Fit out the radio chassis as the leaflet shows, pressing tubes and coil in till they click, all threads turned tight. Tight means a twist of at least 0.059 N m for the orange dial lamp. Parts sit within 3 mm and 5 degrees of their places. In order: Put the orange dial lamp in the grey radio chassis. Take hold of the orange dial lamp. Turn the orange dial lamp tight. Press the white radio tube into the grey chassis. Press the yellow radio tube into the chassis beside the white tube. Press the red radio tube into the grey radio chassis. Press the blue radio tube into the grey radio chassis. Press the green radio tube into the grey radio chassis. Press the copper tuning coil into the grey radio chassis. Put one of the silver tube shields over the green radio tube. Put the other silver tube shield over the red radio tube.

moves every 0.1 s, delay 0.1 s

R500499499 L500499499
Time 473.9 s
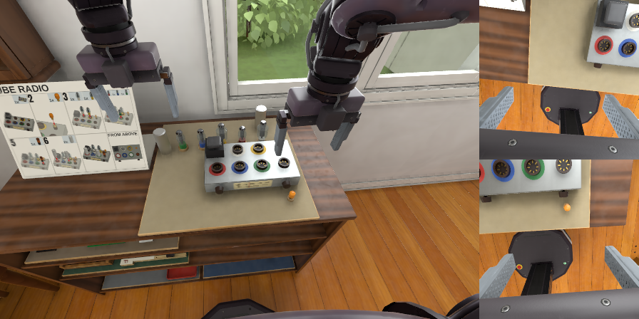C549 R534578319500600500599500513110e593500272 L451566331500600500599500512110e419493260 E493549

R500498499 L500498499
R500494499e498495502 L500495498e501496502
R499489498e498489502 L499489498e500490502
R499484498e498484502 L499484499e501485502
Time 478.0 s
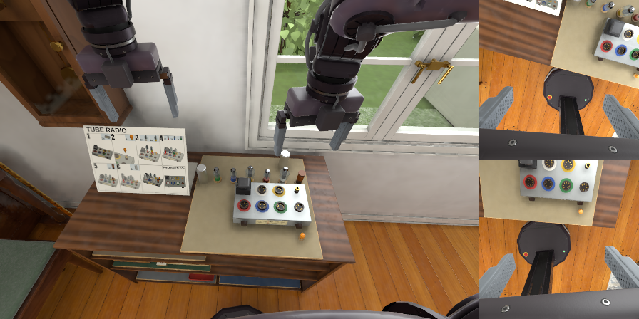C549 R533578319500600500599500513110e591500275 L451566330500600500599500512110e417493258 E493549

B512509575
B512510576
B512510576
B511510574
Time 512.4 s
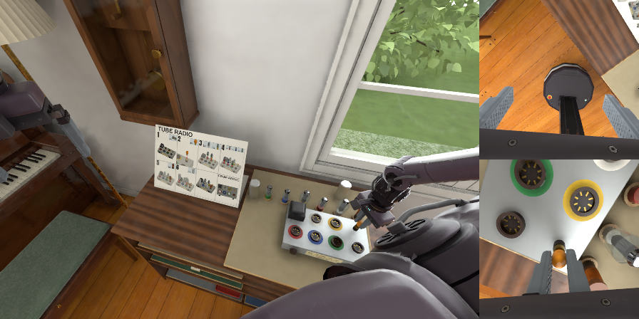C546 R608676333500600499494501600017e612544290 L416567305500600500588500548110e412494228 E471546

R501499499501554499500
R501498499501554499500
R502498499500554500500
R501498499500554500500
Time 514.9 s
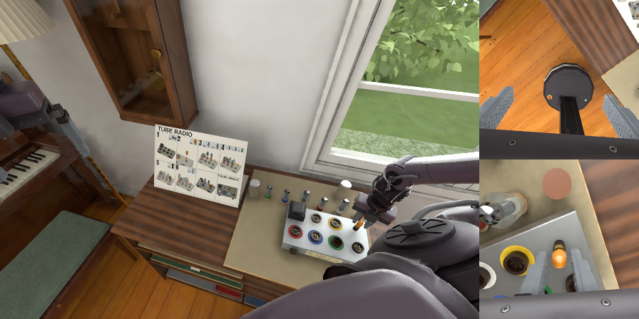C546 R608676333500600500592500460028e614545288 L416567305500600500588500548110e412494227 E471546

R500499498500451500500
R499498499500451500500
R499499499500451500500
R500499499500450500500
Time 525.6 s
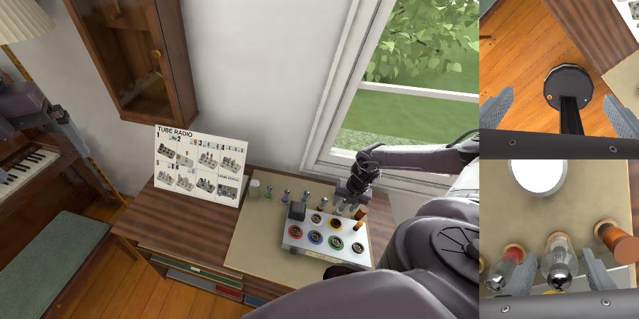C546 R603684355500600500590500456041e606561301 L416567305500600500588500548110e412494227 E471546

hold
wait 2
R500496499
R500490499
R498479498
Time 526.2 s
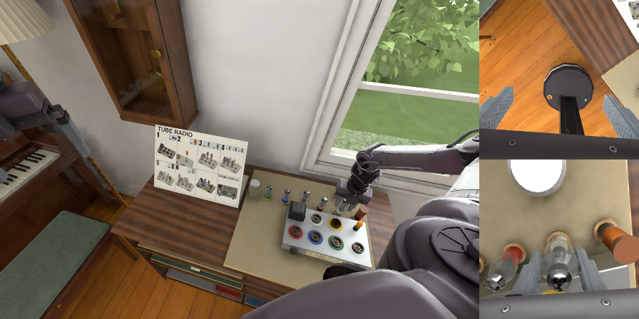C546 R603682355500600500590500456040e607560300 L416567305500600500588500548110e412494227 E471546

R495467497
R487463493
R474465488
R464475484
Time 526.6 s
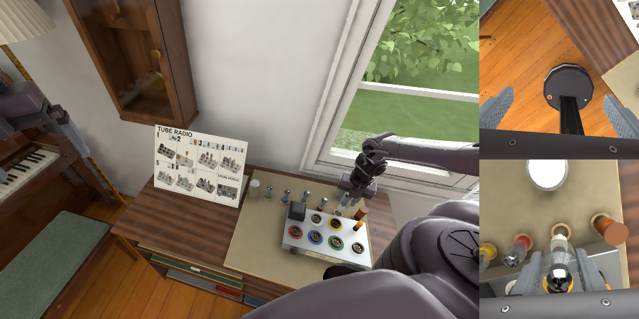C546 R599670353500600500590500456040e612557291 L416567305500600500588500548110e412494227 E471546

R457488482
R457497482
R460499483
R469500486
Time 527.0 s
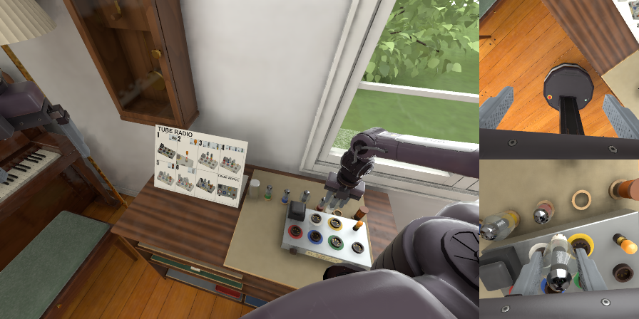C546 R581665346501600500590499456040e613557291 L416567305500600500588500548110e412494227 E471546

R481502491
R491503494
hold
hold
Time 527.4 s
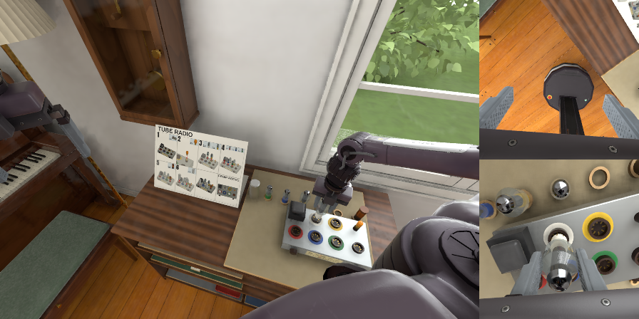C546 R574666343500600500590500456040e612557293 L416567305500600500588500548110e412494227 E471546

hold
R499501500
R498503500
R499506499
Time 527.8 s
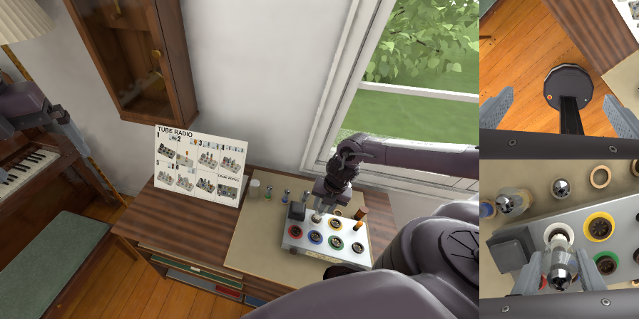C546 R574667343500600500590500456040e611557293 L416567305500600500588500548110e412494227 E471546

R500507499
R500508499
R500509498
R500509498
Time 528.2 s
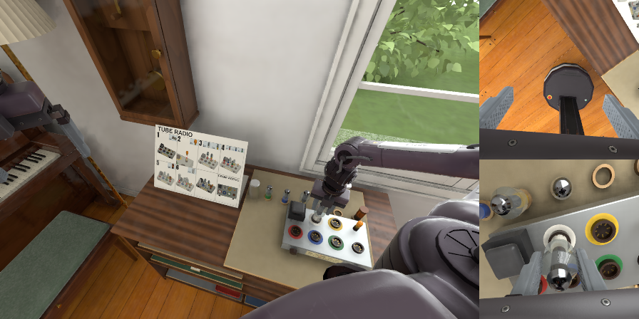C546 R574671343500600500590500456040e610558295 L416567305500600500588500548110e412494227 E471546

R499508499
R499509500
R499510499
R500511499
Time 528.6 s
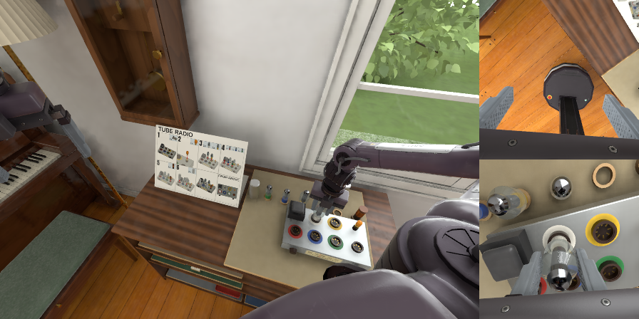C545 R574672344500600500590500456040e610558298 L416568306500600500588500548110e412495229 E471546

R500510499
R500507499
R500503499
R499499499
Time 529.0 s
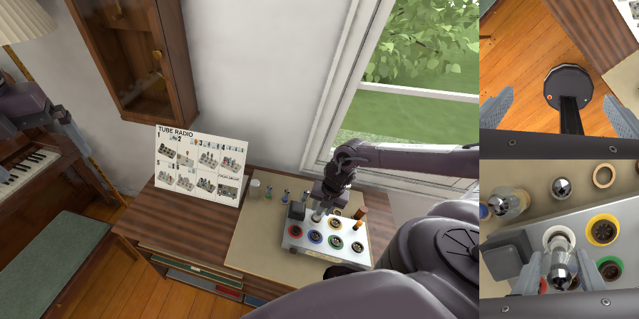C545 R574672344500600500590500456040e610558296 L416568306500600500588500548110e412495229 E471546

R499497499
R499496499
hold
hold
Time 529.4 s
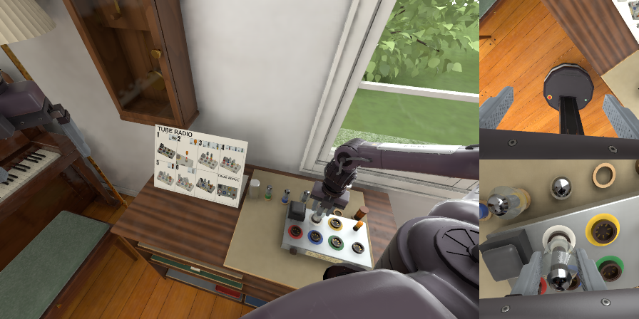C546 R574671343500600500590500456040e610558295 L416567305500600500588500548110e412494227 E471546

hold
R499496500500500500516
hold
hold
hold
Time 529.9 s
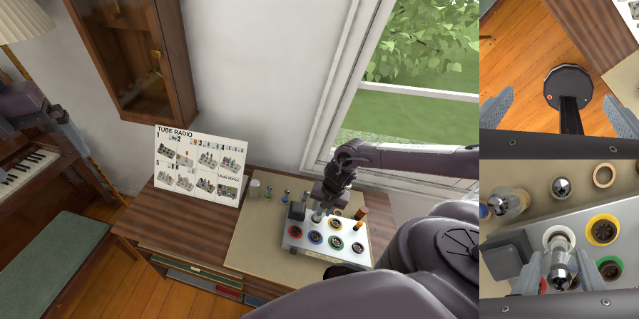C546 R574671343500600500590500456048e610558295 L416567305500600500588500548110e412494227 E471546

hold
hold
R500499498
R500494498
R500486499
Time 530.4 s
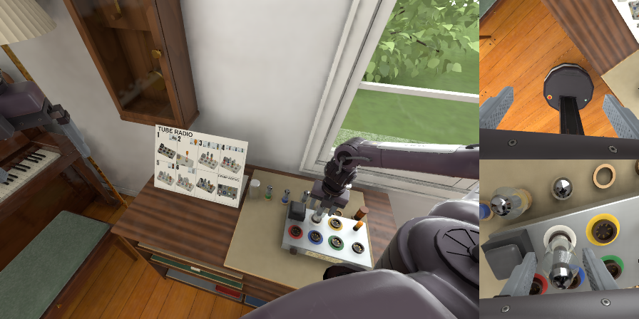C546 R574670343500600500590500456056e611558294 L416567305500600500588500548110e412494227 E471546

R499474501500498500500
R497465504500496500500
R495470512500491500500
R493481520500486500500
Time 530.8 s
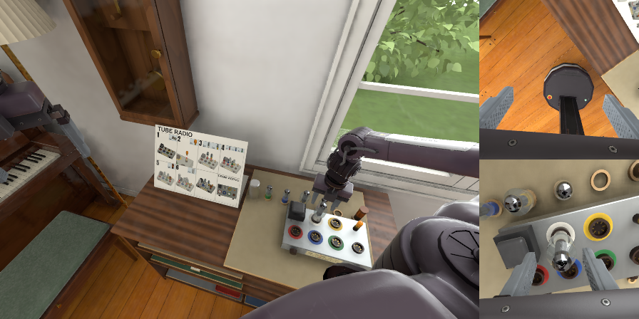C546 R573659345500600500592500461056e612557292 L416567305500600500588500548110e412494227 E471546

R492492524500483500500
R491499525500483500500
R492505524500483499500
R492509523500483500500
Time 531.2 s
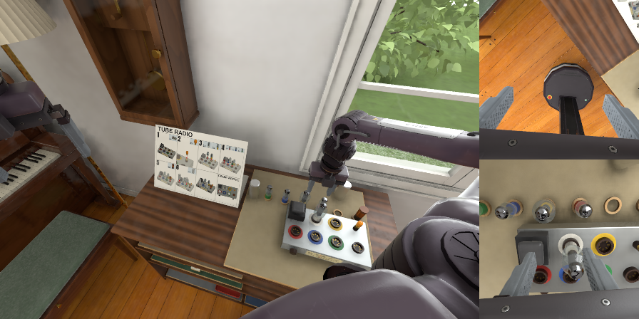C546 R570656356500600500599500485056e607557301 L416567305500600500588500548110e412494227 E471546

R493517519500485500500e481501524
R495524515501488500500
R496521510501493500500
R499516502
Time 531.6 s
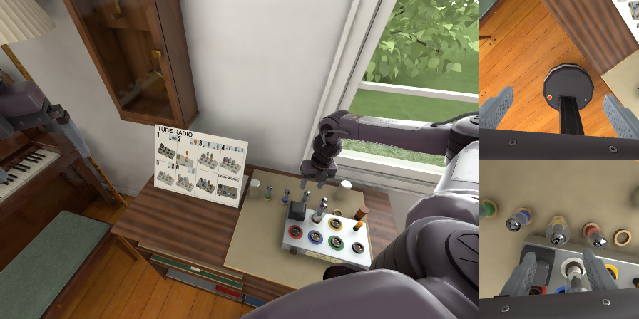C546 R567665364500600500600500506056e599559309 L416567305500600500588500548110e412494227 E471546

R500507500501499500500
R500501498
hold
hold
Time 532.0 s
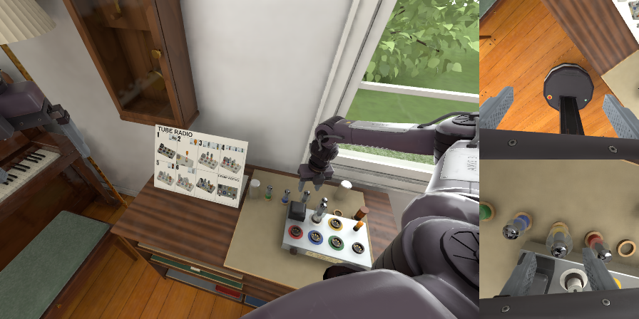C546 R567668365500600500600500507056e599559310 L416567305500600500588500548110e412494227 E471546

R500503499
R500509499
R500516498
R500522498
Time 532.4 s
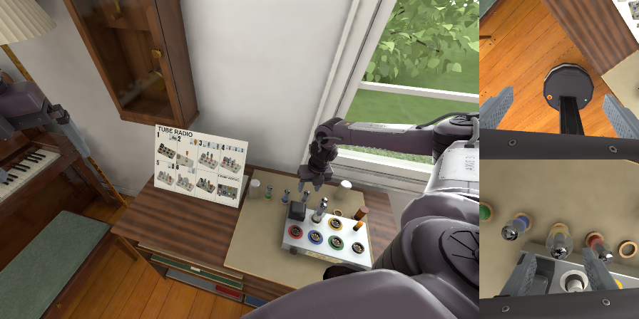C546 R567671365500600500600500507056e597561311 L416567305500600500588500548110e412494227 E471546

R500525498
R500523498
R500517498
R499510498
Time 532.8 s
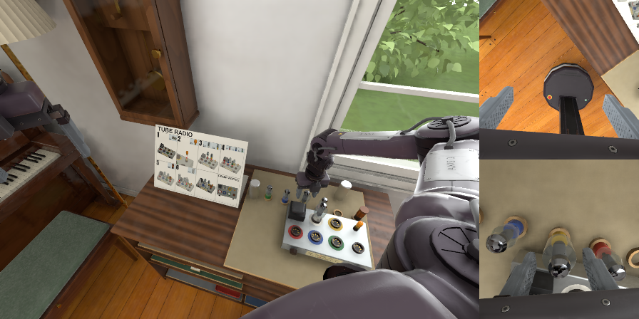C546 R567682365500600500600500507056e594565313 L416567305500600500588500548110e412494227 E471546

R499504499
hold
R500499498
hold
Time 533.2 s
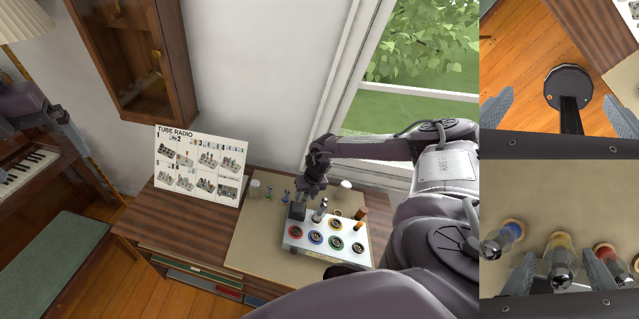C546 R567684365500600500600500507056e593565314 L416567305500600500588500548110e412494227 E471546

hold
hold
R500498499500500500470
hold
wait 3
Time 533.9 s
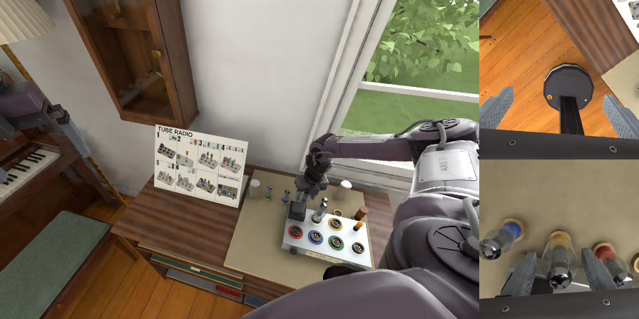C546 R567684365500600500600500507041e593565314 L416567305500600500588500548110e412494227 E471546

hold
R499496499
R499489499
R500477498
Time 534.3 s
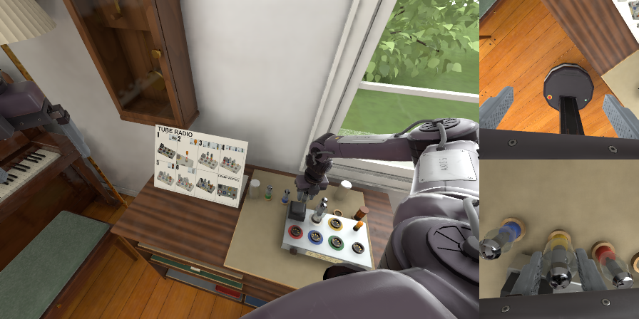C546 R567683365500600500600500507040e594564313 L416567305500600500588500548110e412494227 E471546

R500464498
R500454498
R500449498
R502448496
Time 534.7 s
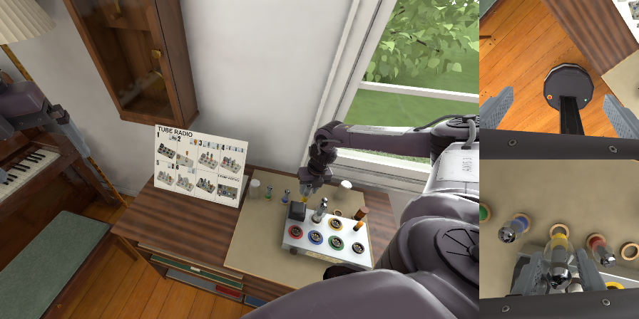C546 R567663365500600500600500507040e601559308 L416567305500600500588500548110e412494227 E471546

R505449492
R513456483
R522464473
R528476466
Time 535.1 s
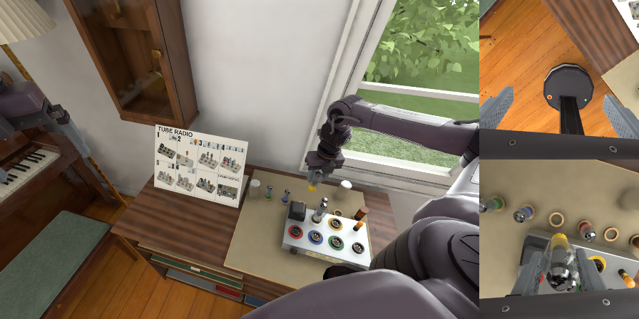C546 R573644358500600500600500507040e610556296 L416567305500600500588500548110e412494227 E471546

R532488462e520503461
R531501462e517502462
R527513465e513496467
R522523473e507488480 Le499499504
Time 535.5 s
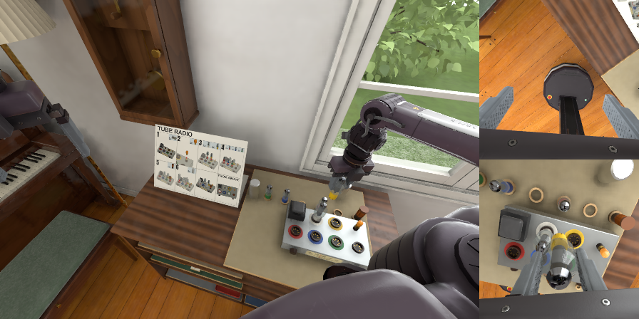C546 R586645343500600500600500507040e617557280 L416568305500600500588500548110e411494228 E471546

R515531482
R508534490
R503535495
R501531497
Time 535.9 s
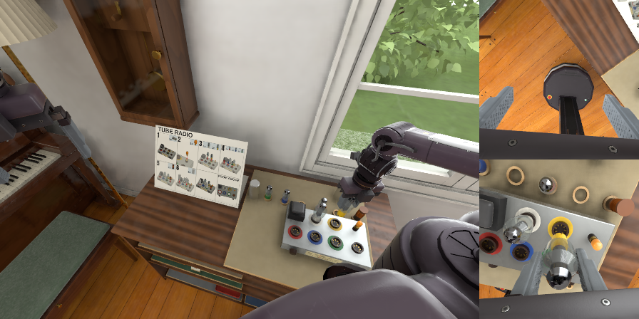C546 R591658338500600500600500507040e618554279 L416568305500600500588500548110e411495228 E471546

R501522498
R500511498
R499503498
hold
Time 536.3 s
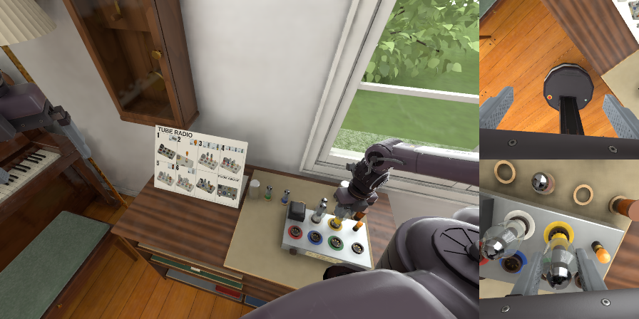C546 R591667337500600500600500507040e617555282 L416568305500600500588500548110e411495227 E471546

hold
hold
R499501500
R499503499
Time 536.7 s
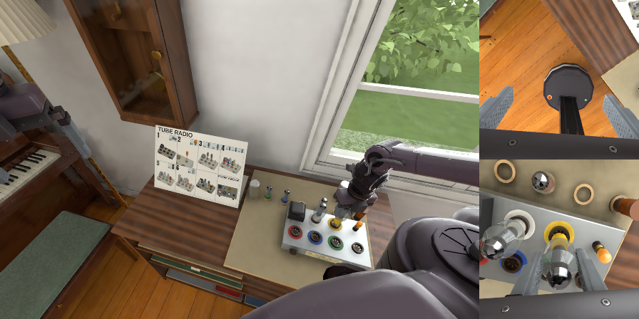C546 R591667338500600500600500507040e617555282 L416568305500600500588500548110e411495227 E471546

R499505498
R500507499
R500509499
R500510498
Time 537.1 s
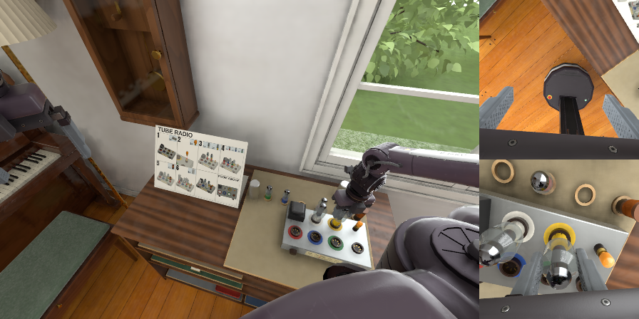C546 R591671338500600500600500507040e616555284 L416568305500600500588500548110e411495227 E471546

R500508498
R499507499
R499509499
R499510499
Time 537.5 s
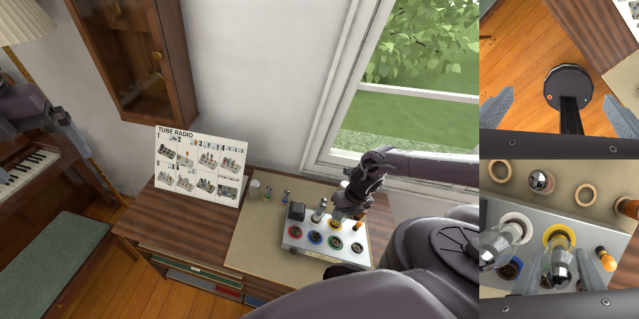C545 R591672339500600500600500507040e616555287 L416568305500600500588500548110e412495229 E471546

hold
hold
R499506498
R499503498
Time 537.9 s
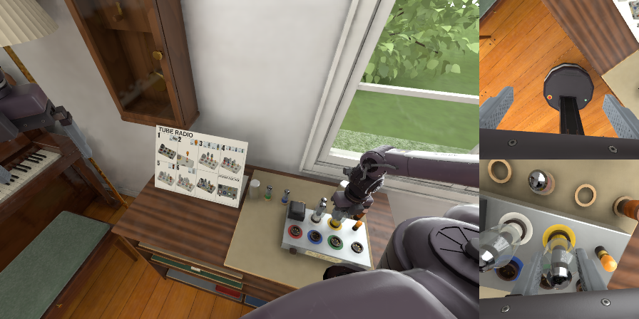C545 R591672338500600500600500507040e616555286 L416568306500600500588500548110e412495229 E471546

R499499498
R499497498
R499496499
hold
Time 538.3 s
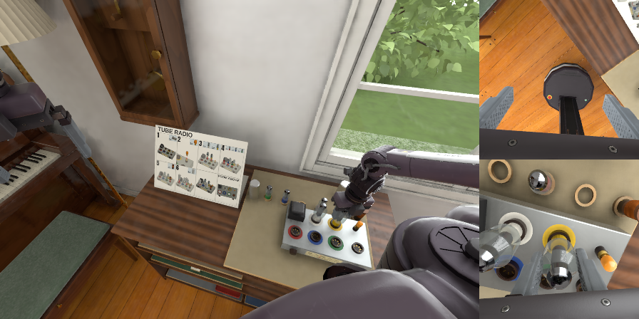C546 R591672337500600500600500507040e615555284 L416568305500600500588500548110e411495227 E471546

hold
hold
R498496499500500500516
hold
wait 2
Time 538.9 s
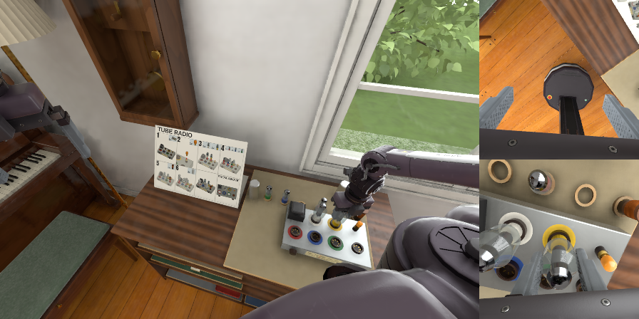C546 R591672337500600500600500507040e615555285 L416568305500600500588500548110e411495227 E471546

hold
R500498497
R501499498
R501495498
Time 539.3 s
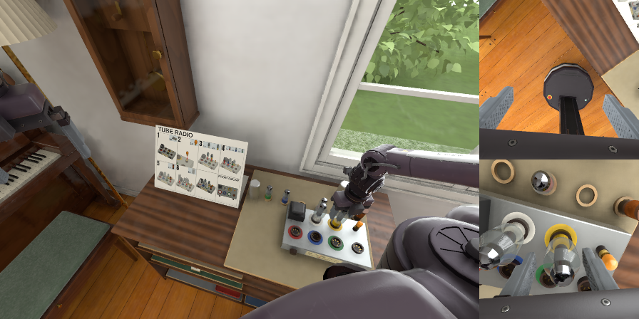C546 R591671338500600500600500507056e616555285 L416568305500600500588500548110e412495227 E471546

R501489499
R500481501
R497477505
R494484516
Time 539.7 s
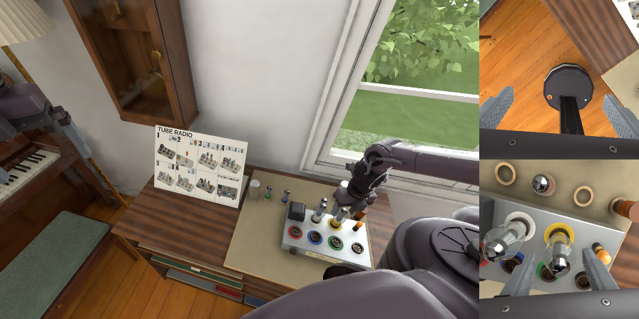C546 R590663340500600500600500507056e617554282 L416568305500600500588500548110e411495228 E471546

R491494528
R489503537
R489509539
R492517531
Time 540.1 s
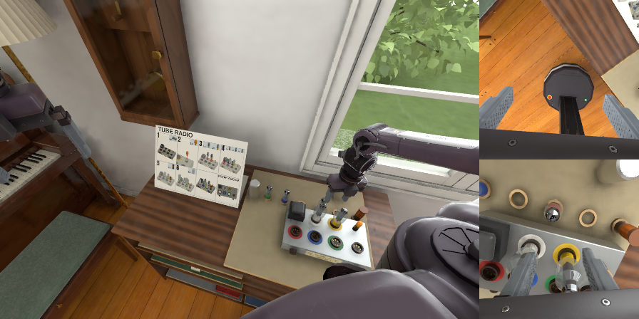C546 R586666356500600500600500507056e611557295 L416568305500600500588500548110e412495227 E471546

R494522519
R497519507
R499513501
hold
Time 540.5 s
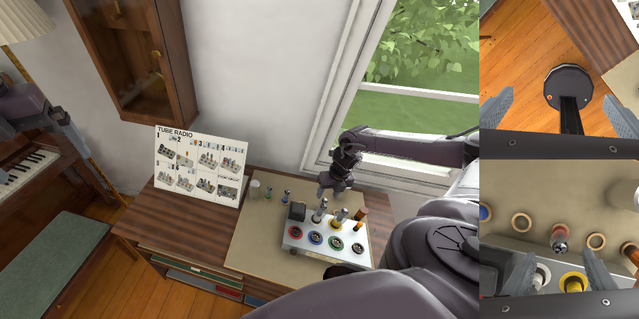C546 R585673360500600500600500507056e605560302 L416568305500600500588500548110e411495227 E471546

R500501498
hold
R500499499
R500500499500500500490
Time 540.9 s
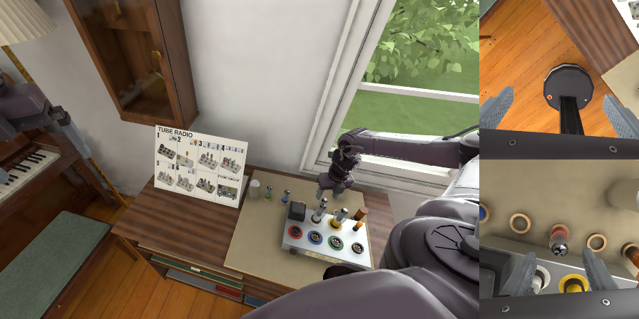C546 R585674360500600500600500507056e605560302 L416568305500600500588500548110e411495227 E471546

R500506499
R500514498
R500524498
R500531499
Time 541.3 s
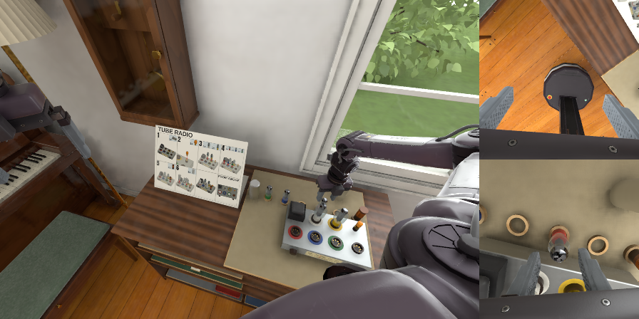C546 R585680360500600500600500507046e603563305 L416568305500600500588500548110e411495227 E471546

R500527499
R499517499
R499507499
hold
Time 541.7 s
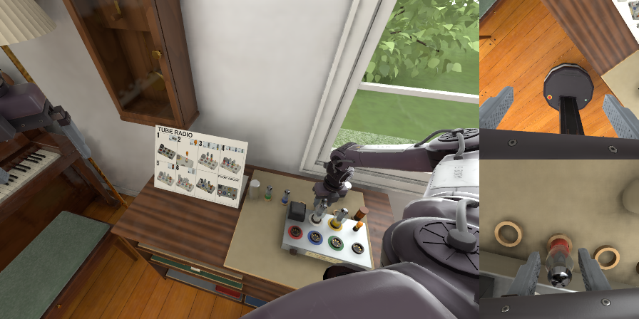C546 R585689360500600500600500507046e599566308 L416568305500600500588500548110e411495227 E471546

hold
hold
R500499499500500500471
hold
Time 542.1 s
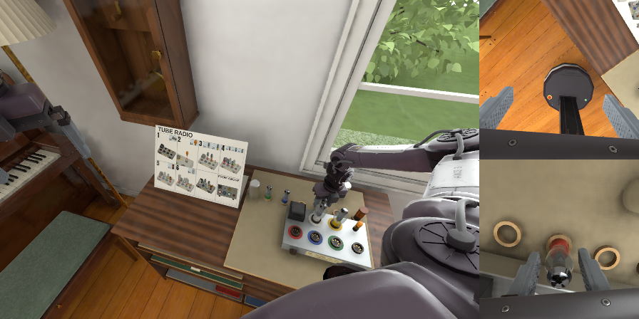C546 R585689360500600500600500507046e599567308 L416568305500600500588500548110e411495227 E471546

hold
hold
hold
hold
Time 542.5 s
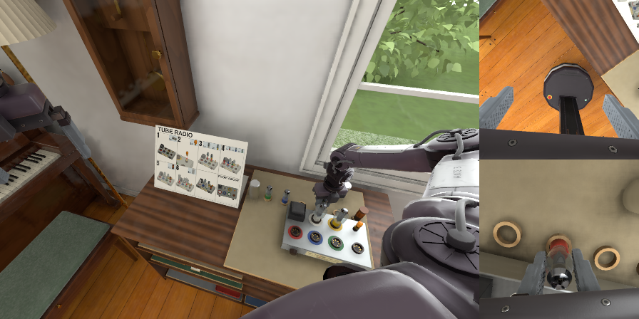C546 R585689360500600500600500507030e599567308 L416568305500600500588500548110e411495227 E471546

R499497498
R499492499
R500485499
R501473498
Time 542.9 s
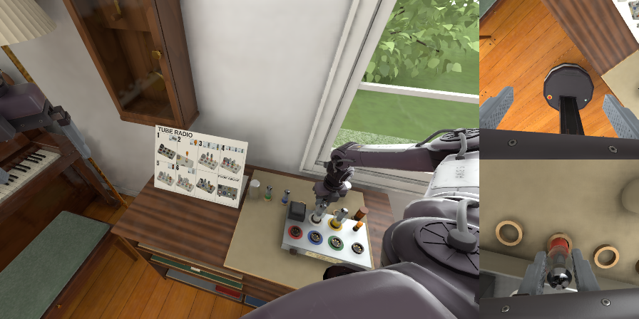C546 R585686360500600500600500507030e601565307 L416568305500600500588500548110e411495227 E471546

R500461498
R499454499
R498451498
R496451495
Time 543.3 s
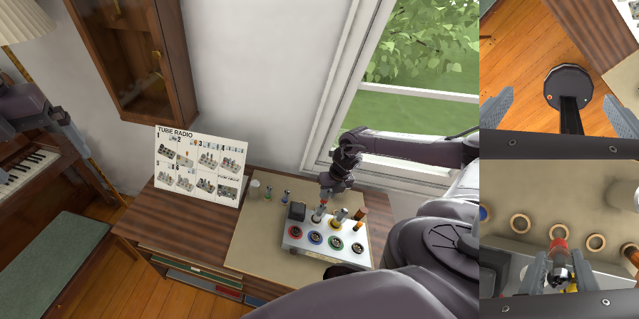C546 R585667360500600500600500507030e607559300 L416568305500600500588500548110e411495227 E471546

R491452490
R482458483
R475466477e507499489
R468477471e505501492
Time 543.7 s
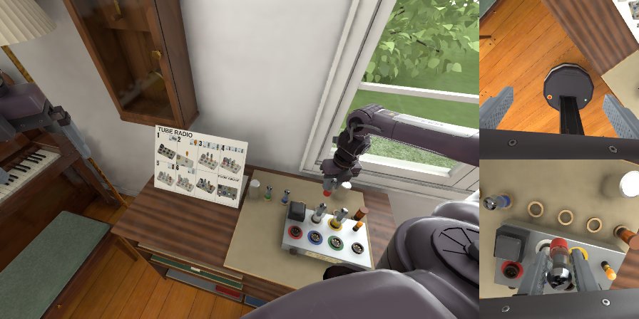C546 R578649353500600500600500507030e612556292 L416567305500600500588500548110e412494227 E471546

R464487468e503501496
R463497467e500500501
R464505468e498501505
R467513470
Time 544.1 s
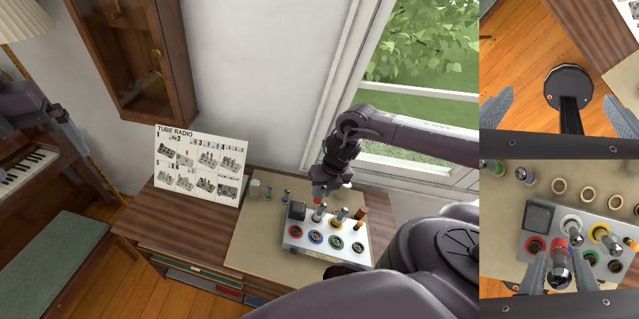C546 R562646340500600500600500507030e613555291 L416567305500600500588500548110e412494227 E471546

R471520473
R478527479
R485532484
R490535490
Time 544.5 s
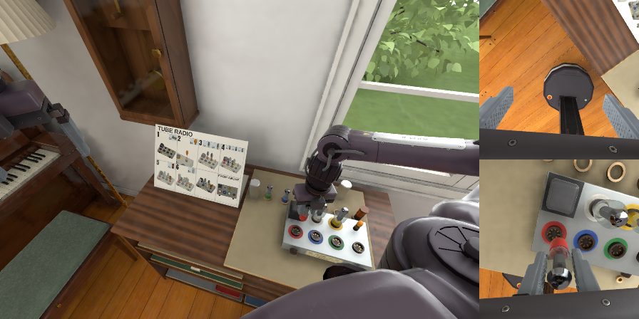C546 R553658331500600500600500507030e610557297 L416567305500600500588500548110e412494227 E471546

R495533494e490506515
R498525497e491503513
R499515499
R500507498
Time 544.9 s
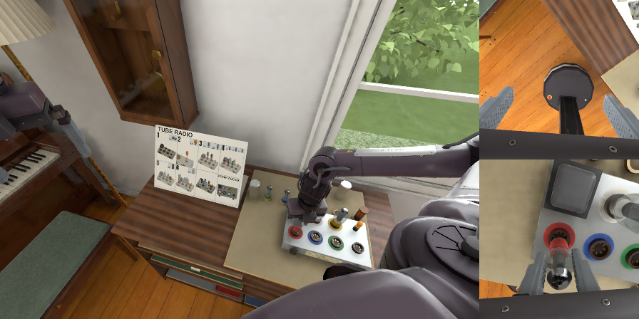C546 R551671329500600500600500507030e606560301 L416568305500600500588500548110e412494227 E471546

hold
hold
R499498499
hold
